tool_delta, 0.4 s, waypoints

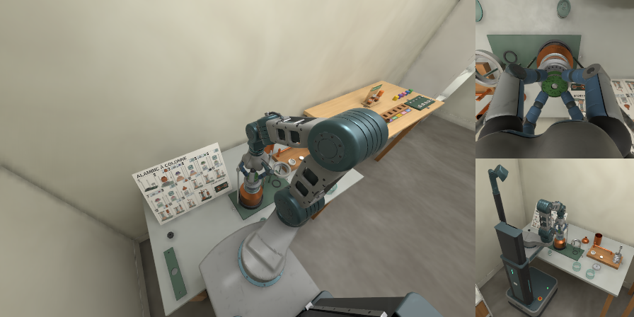R 72 604 434, 0 100 0, -97 0 25, 42, tips 0 -30 156, 30 0 156, 0 31 156, -31 0 156. Base. Camera 837, 0 75 67, 100 0 0

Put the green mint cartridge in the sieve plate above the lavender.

R501500511500500500485t500521491i466500481m500467482r533500482
